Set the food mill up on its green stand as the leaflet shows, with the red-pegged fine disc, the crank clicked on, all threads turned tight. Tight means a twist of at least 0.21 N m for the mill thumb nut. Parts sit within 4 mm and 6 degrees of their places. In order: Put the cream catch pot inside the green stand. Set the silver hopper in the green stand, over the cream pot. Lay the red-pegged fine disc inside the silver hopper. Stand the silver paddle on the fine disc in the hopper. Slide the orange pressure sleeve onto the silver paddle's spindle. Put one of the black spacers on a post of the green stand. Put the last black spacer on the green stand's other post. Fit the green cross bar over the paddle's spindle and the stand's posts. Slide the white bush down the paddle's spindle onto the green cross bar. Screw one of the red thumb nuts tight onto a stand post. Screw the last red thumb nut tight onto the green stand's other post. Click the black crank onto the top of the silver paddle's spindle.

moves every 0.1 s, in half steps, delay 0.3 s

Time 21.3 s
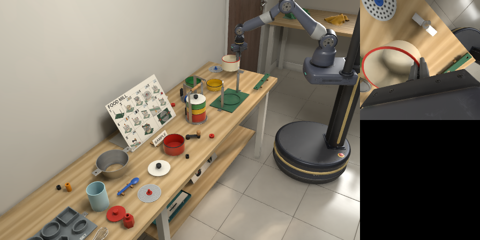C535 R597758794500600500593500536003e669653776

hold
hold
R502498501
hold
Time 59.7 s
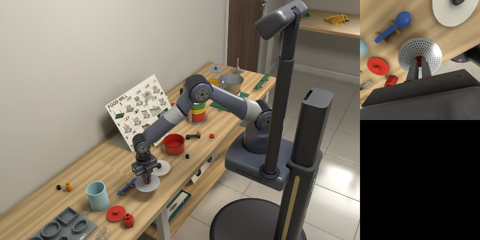C535 R450772513500600500581501558011e515658532

hold
hold
R503498500
hold
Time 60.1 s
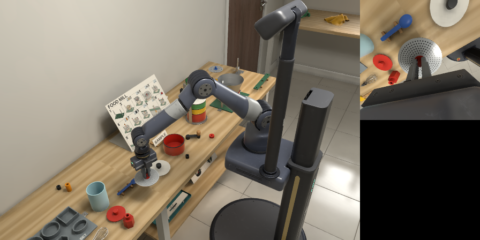C535 R450763513500600500581500558011e517655533

B500496500
B501489500
B501481500
B502473500
B502466500
B502459500
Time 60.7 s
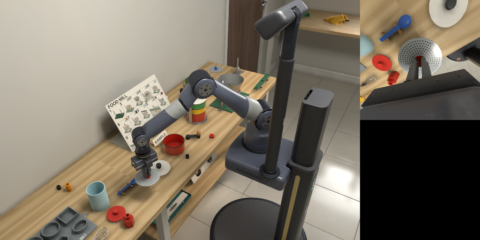C535 R451763515500600500581500558011e518655534

B503454500
B503448500
B503444500
B504438499
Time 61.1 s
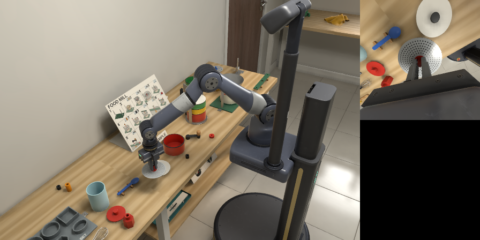C535 R459763527500600500581500558011e526655547

B504434500
B504433500
B504432500
B505430500
